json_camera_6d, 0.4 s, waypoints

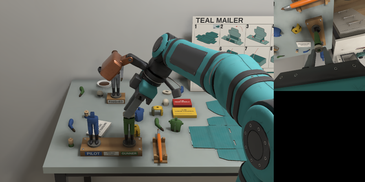R -25 59 1126, -53 75 39, 0 47 -89, 25. Base. Camera 718, 0 -89 -46
{"arm": {"position": [-0.025, 0.059, 1.126], "rotation": [0.848, 0.469, 0.247, 0.001, 0.465, -0.885], "gripper": 0.025}, "base": [0.000, 0.000, 0.000]}

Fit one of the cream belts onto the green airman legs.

{"arm": {"position": [-0.025, 0.066, 1.130], "rotation": [0.848, 0.472, 0.242, -0.001, 0.458, -0.889], "gripper": 0.020}, "base": [0.001, 0.000, 0.000]}
